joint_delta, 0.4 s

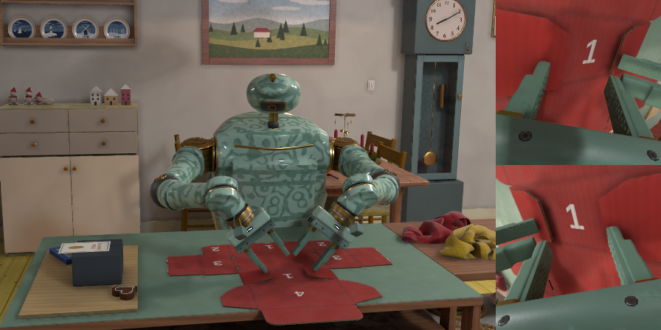R joints 94 24 -64 59 132 -98 60, 669 -86 43, 1 61 -79, 1 -79 -61, 56. L joints 98 10 -68 52 126 -90 63, 669 -5 42, 1 -62 -78, -1 -78 62, 56. Torso joints 168. Base. Camera 2117 -385 545, -97 16 -18, 16 99 1

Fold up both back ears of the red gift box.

R536511484502524447534501 L540501481515513456560501 B500500500
